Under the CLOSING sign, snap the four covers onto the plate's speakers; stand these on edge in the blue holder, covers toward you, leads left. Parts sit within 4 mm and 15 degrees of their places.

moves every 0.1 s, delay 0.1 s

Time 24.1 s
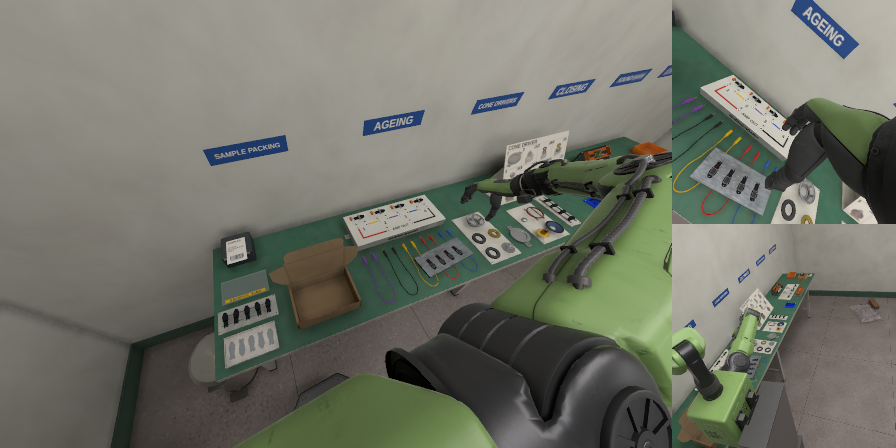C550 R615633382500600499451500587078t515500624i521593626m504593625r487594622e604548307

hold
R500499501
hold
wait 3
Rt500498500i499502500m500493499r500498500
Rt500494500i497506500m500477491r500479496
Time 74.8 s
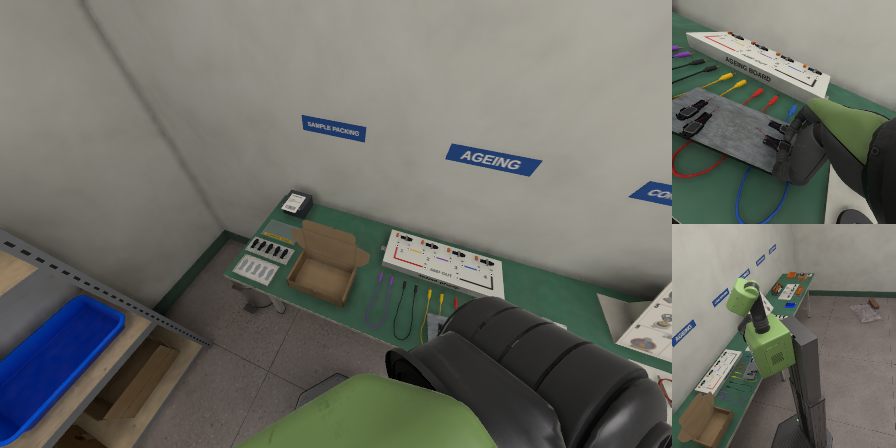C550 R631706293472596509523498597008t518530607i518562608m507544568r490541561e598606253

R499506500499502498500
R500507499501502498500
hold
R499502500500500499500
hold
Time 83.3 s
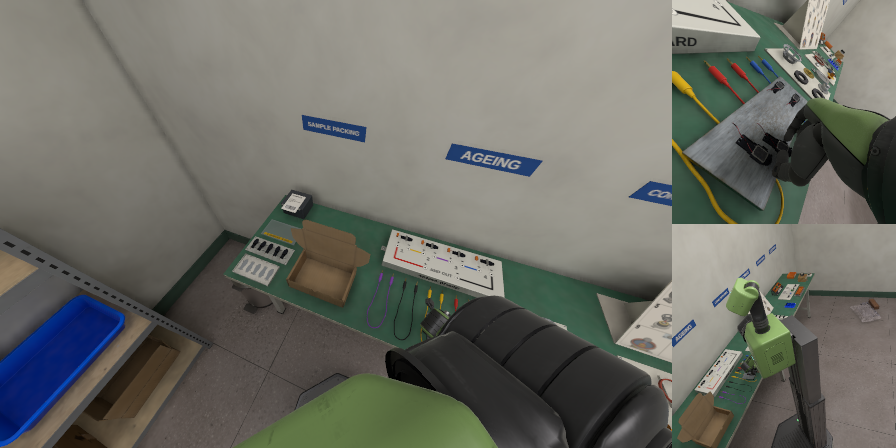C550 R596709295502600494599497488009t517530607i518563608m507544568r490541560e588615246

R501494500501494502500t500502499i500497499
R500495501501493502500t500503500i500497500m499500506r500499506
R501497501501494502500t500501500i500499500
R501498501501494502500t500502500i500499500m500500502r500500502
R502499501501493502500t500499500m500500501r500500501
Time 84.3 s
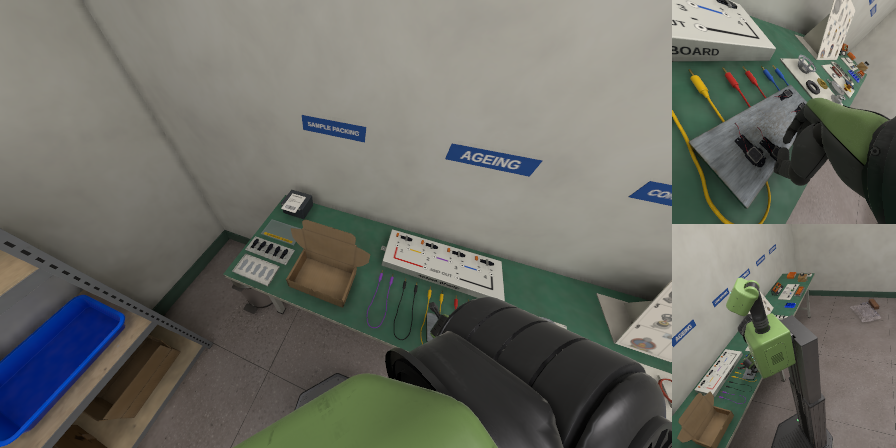C550 R597706296497600497600503506002t517534606i518559608m506543574r490541565e594609243

R498499499500503499500
R498499498500505498500m500500501
R498499498500506498500t500497499
R498499498499506498500
R497498498499506498500
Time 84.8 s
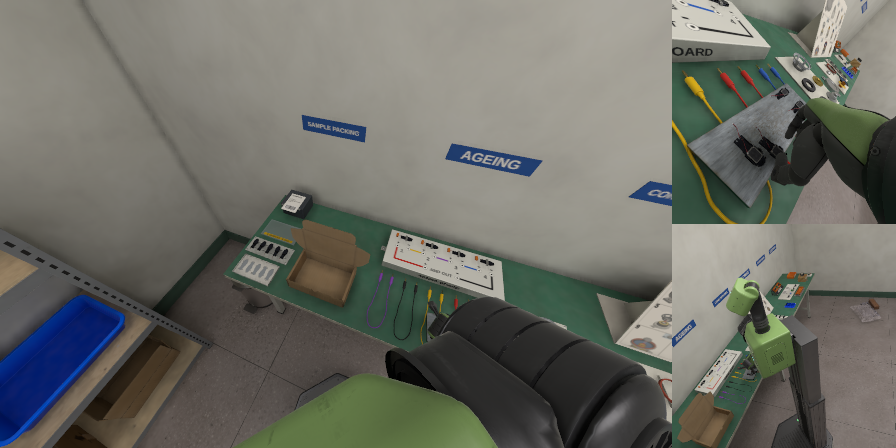C550 R596705295499600497600501499015t517526607i517568608m506543574r490541566e592611243

R497499498500505498500
R498499499500504499500
R499499499500503499500
hold
hold
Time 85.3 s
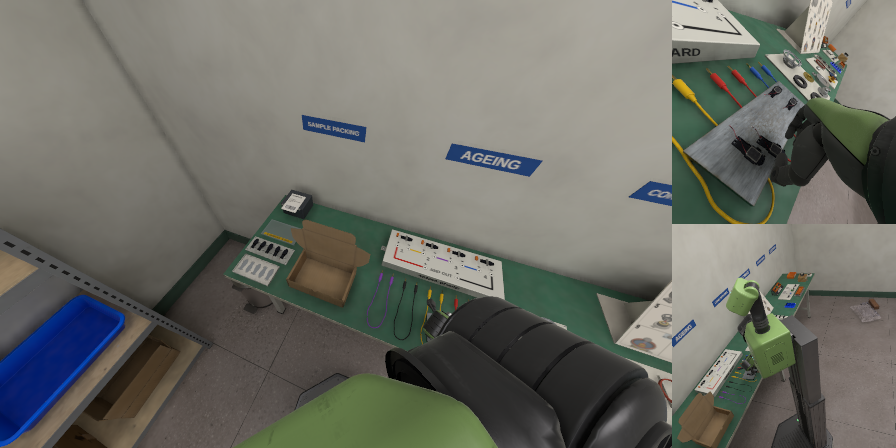C550 R595705294502600496600498491016t517525606i517569608m506543575r490541566e591612244

hold
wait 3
R500506502499502499500
R501512503498504499500
R500513503498503500500
R500511501
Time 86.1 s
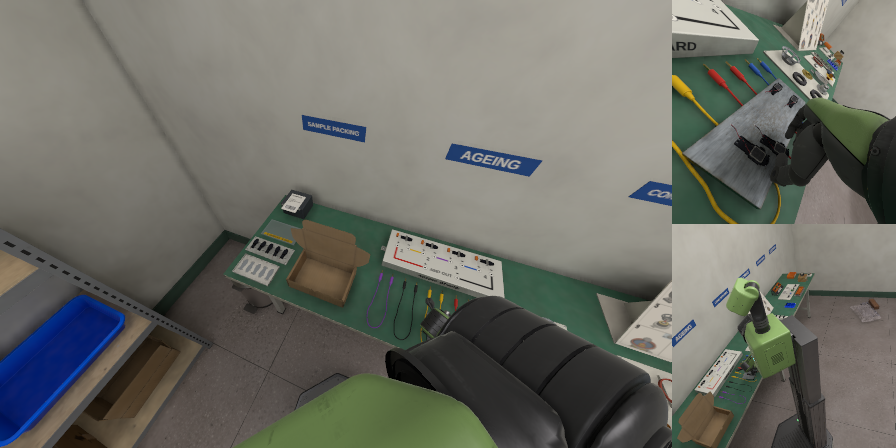C550 R596708295503600494599497487016t517525606i517569608m506543575r490541566e588615245

R500506500
hold
hold
Rt500504500i500496500
Rt500509501i501492501
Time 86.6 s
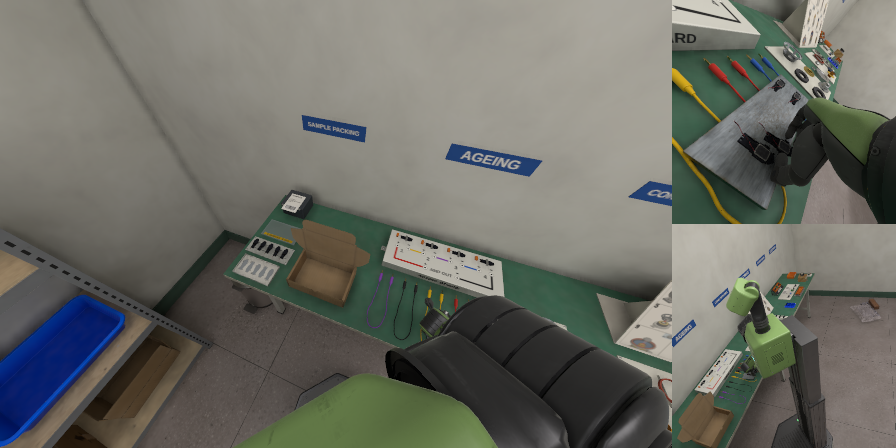C550 R596710295502600494599497486016t517525606i517568607m506543575r490541566e586616247

Rt500502500i500498500m500500498r500500499
Rt500501500i500499500m500500497r500500497
Rm500500497
Rt500501500m500500497r500500497
R500500500500500500500i500498500m500500497
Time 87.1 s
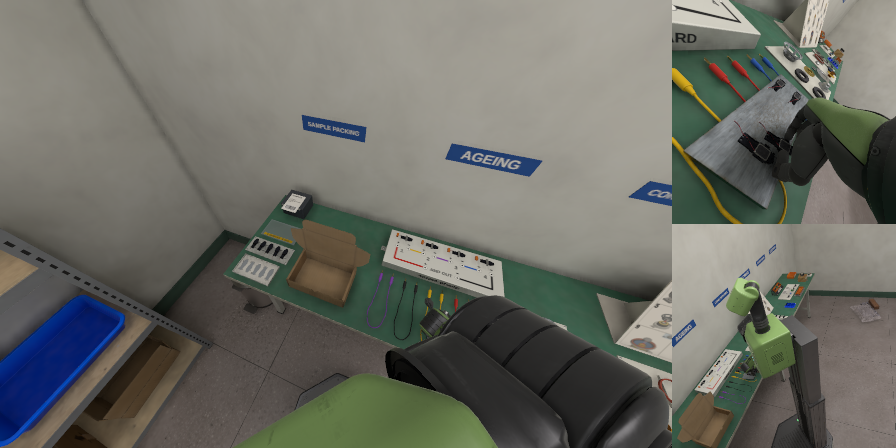C550 R596710295502600494599497487009t517530606i518564607m506543571r490541563e586616247

Rt500502500
Rr500501499
hold
Ri500498500m500501499
R501501500
R506500501503502500500
R512500503507504499500
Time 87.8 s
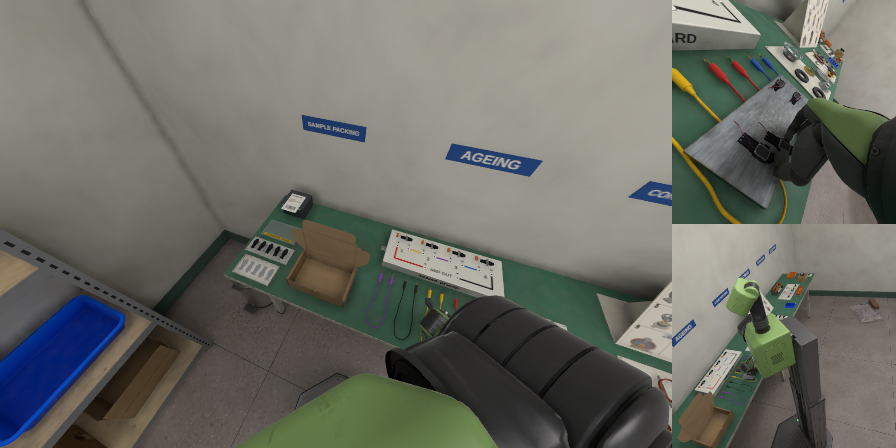C550 R596710295502600494599497486008t517531606i518563607m506544568r490542561e587616247

R515500504508505499500
R514500504507504499500t500502499i500498499
R514500503506504499500
R514500503506505498500
R513500504506505498500
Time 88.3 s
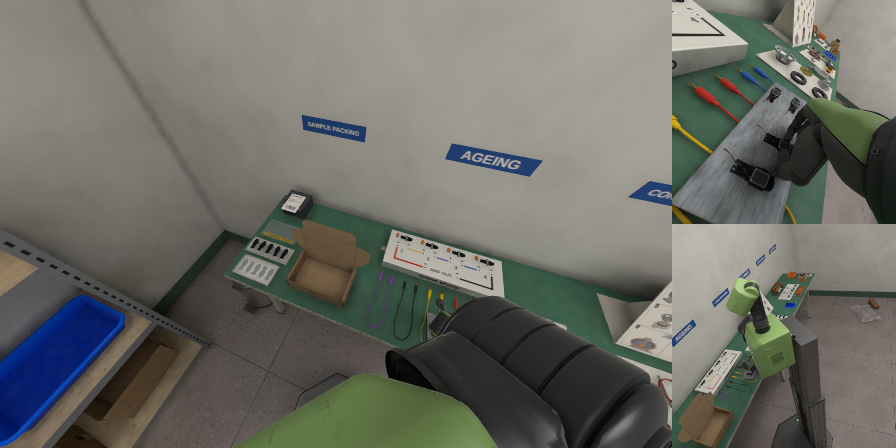C550 R603710298504600507597497478008t517531606i518563607m506544568r490542561e590614247

R511500504505504499500
R508501502503502499500
hold
R502497500
R501494501
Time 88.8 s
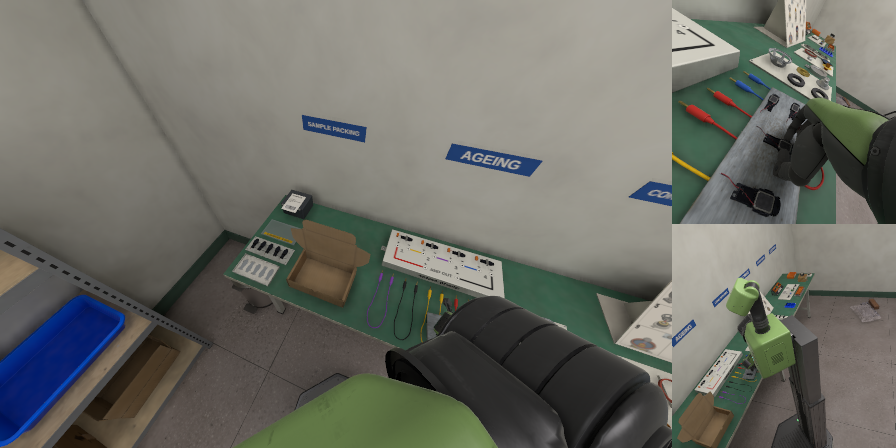C550 R607710299506599513596497473007t517531606i518563607m506544568r490542561e591613248

R500493501501498500500
R500495500500496501500
R500496499500494502500
R500497500500493502500
R500498500500493502500
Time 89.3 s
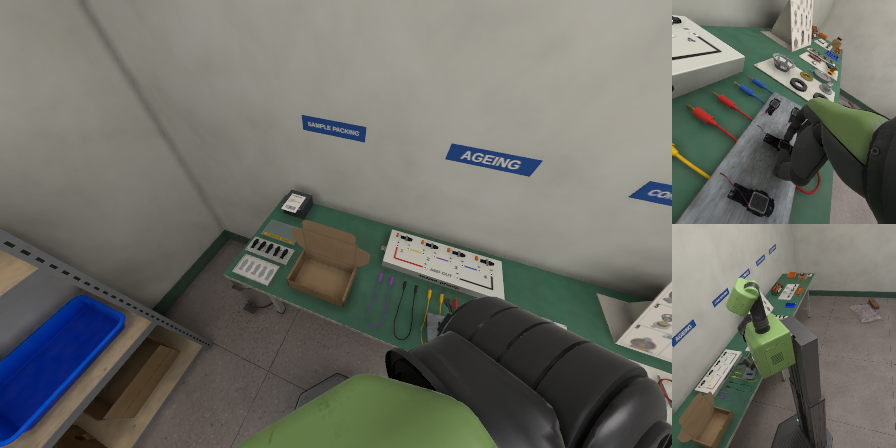C550 R608707299504599514598499479007t517531606i518563607m506544568r490542561e594610246

R500498501500493502500
R501497500500494502500
R500497500500493502500
R500498501500493502500
R501499501500493502500
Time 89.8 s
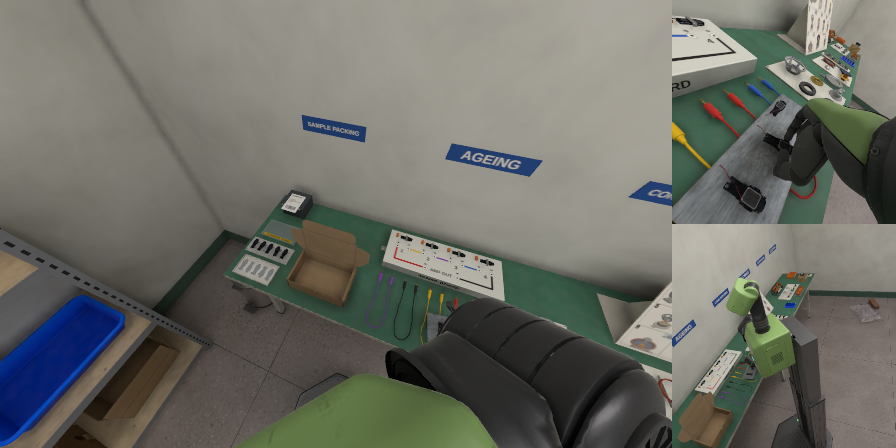C550 R607706299498599514600503492007t517531606i518563607m506544568r490542561e597606245

R501500501500493502500
R501500501500494502500
R501499501500494502500
R500499501499493502500
R501500501499491502500
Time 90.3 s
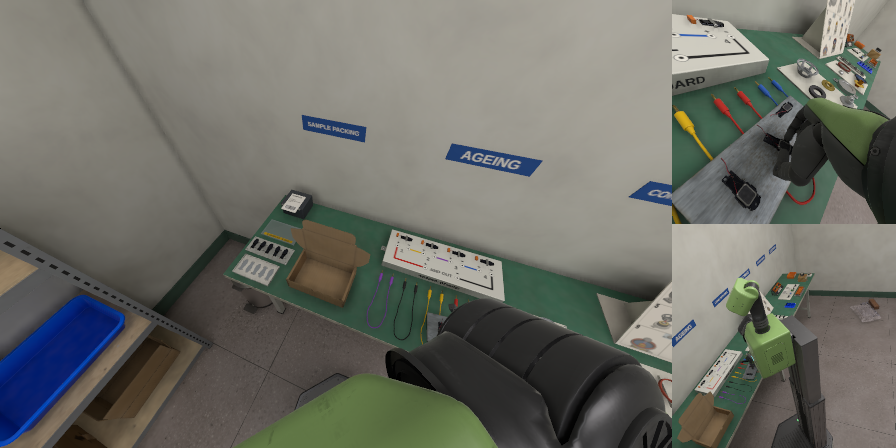C550 R608706300493599513600506505007t517531606i518563608m506544568r490542561e600603244

R502500502500489503500
R502499503500487504500
R502499504500485504500
R502500505500483504500
R502500505500483504500
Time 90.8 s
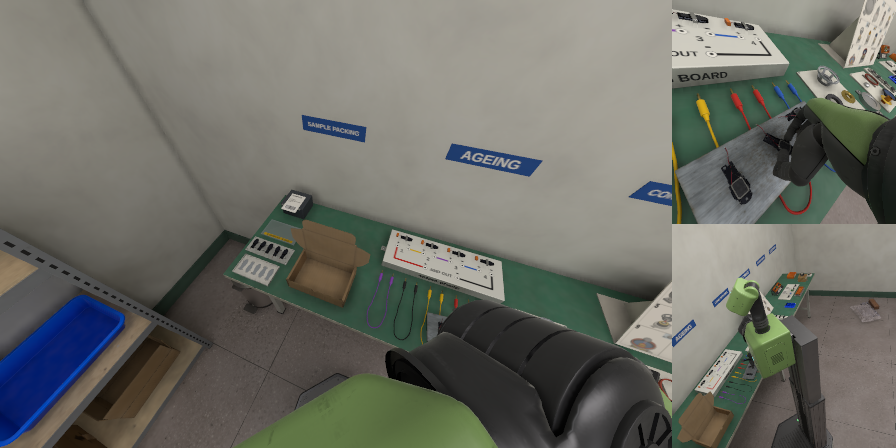C550 R608706302484598510595512528007t517531606i518563608m506544568r490542561e603599245

R502499504500483504500
R502499505501483504500
R503500505501482504500
R503500505501482503500
R502500505502482503500
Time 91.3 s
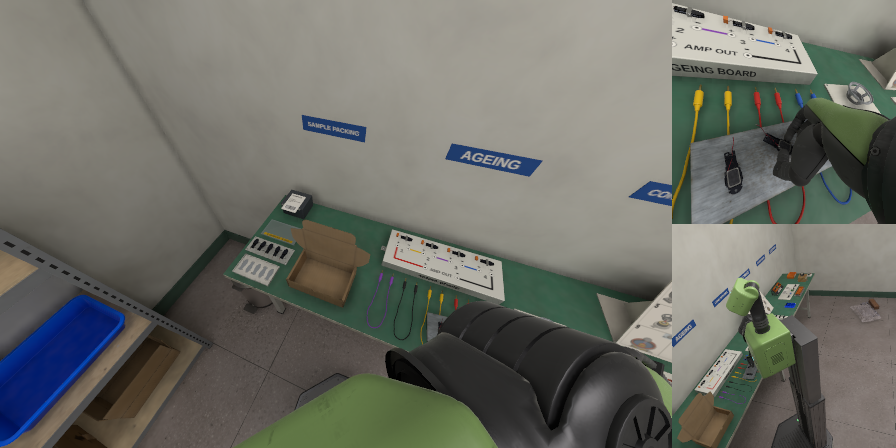C550 R609706304475597504579519558007t517531606i518563608m506544568r490542561e607594246

R502500505503482504500
R502500505504482504500
R502500505505482503500
R502500505506482503500
R502500505507482503500
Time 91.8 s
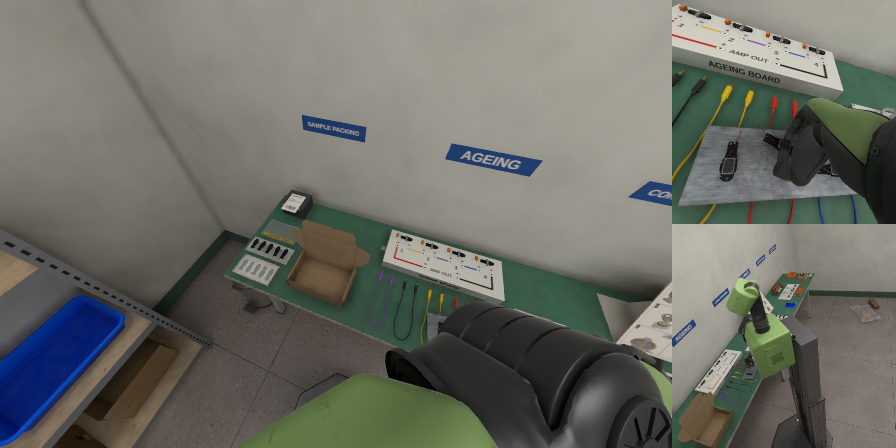C550 R610706306468595500554518582007t517531606i518563608m506544568r490542561e607593248

R502500505508483502500
R501500505508484501500
R501500504508485500500t501501500i500497499
R501500504508487499500
R501500503507490499500
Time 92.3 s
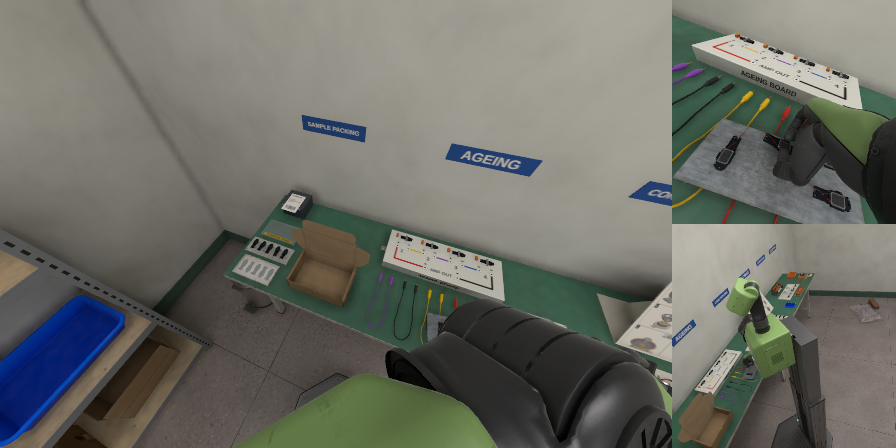C550 R611706309466594503526506596007t518531606i518563607m506544568r490542561e605598250

R501500502505493499500
R500500501503496499500
hold
hold
R500499501500499500500
R500499501501498499500
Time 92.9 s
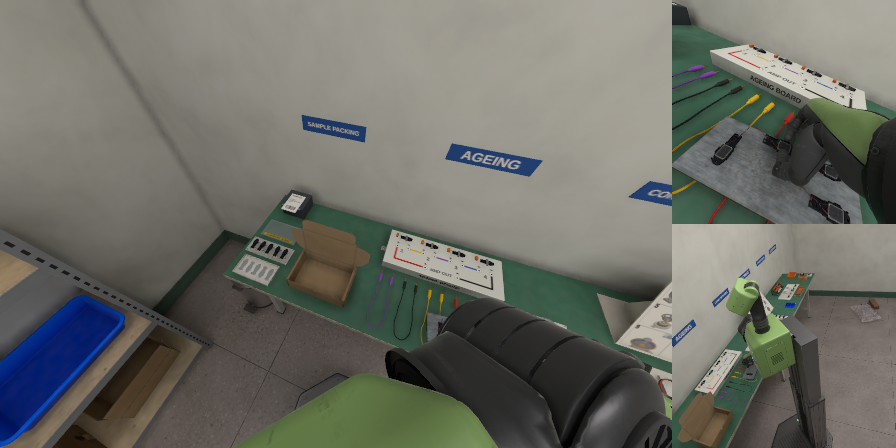C550 R611706310467594506517499599007t518531606i518562607m506544568r490542561e603601251

hold
R500500500501499500500
R500500500
hold
hold
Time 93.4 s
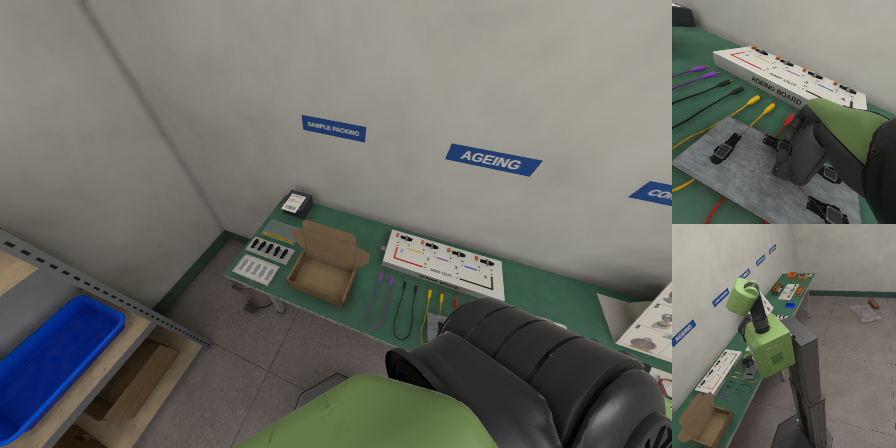C550 R612705310467594507514498599007t518531606i518562607m506544568r490542561e602601252

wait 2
R500502500499500498500
R500505501499500496500
R500506501499501495500
R501506501499501496500
R501506500500501497500
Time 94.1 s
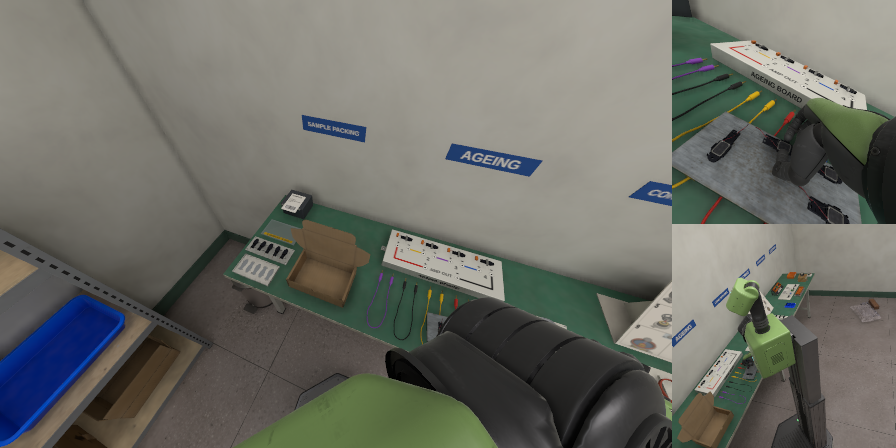C550 R612708310472596506515498599007t518531606i518562607m506544568r490542561e602602252

R500507500
Rt499503499
R500501500500500499500
R500501499
hold
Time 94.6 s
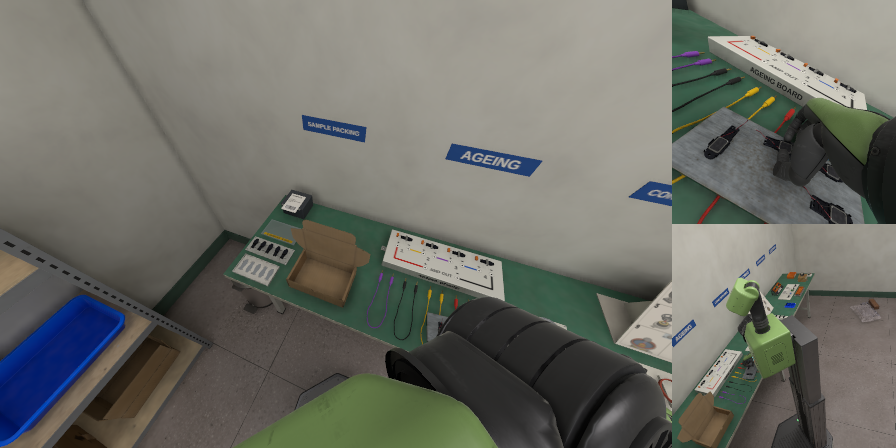C550 R612710310475597506516497599007t517531606i518563608m506544568r490542561e600604252

Rt500502500i500498500
Rt500501500i500499500
Rt500499500i500501500
R500500500t500497500i500502499
Rt500496502i500503500
Rt499495500i499504500
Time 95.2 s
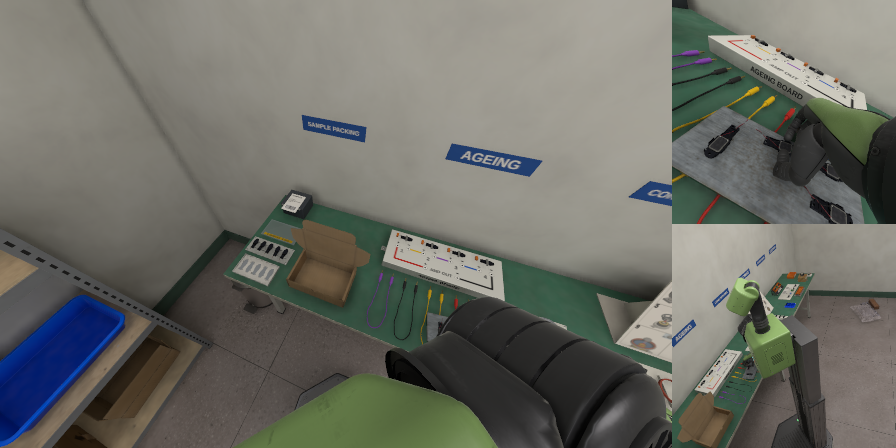C550 R612710310475597506516498599009t517530606i518564608m506544568r490542561e600604252

Rt500497500m500500503r500499502
Rt500497500
Rt500499500i500501500m500500503r500499503
Rm500500503r500500503
hold
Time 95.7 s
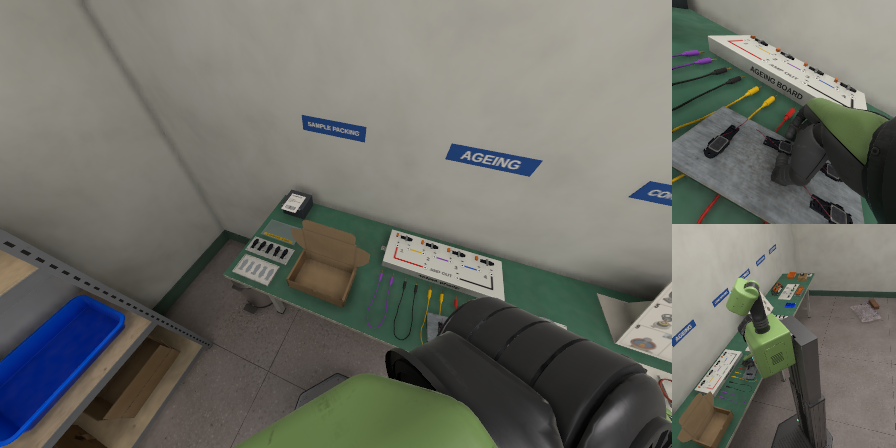C550 R612710310475597506516498599016t517525606i517568608m506544571r490541563e600604252

hold
R499498500m500500501
R498490500498499502500
R497482499496499503500r500499501
R496486499494503502500
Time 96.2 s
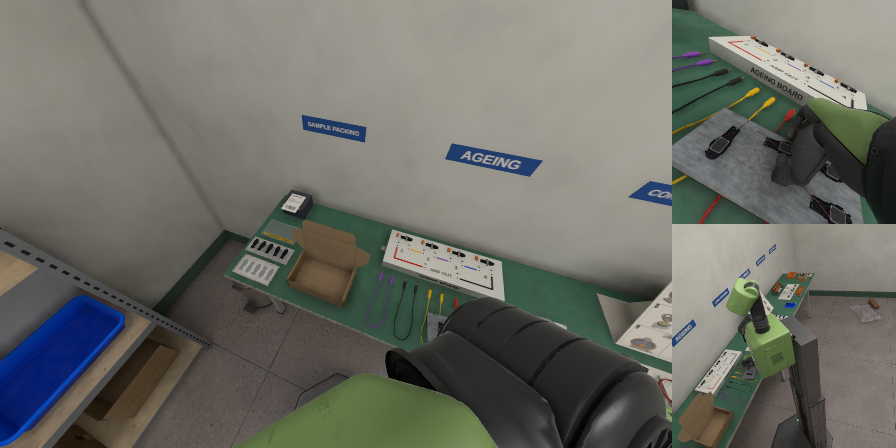C550 R612708310474596505515499599016t517525606i517569608m506544574r490541565e602602251

R495494499493510501500
R495499498492514500500
R494499498493516500500
R493500498493517499500
R493500497494517498500
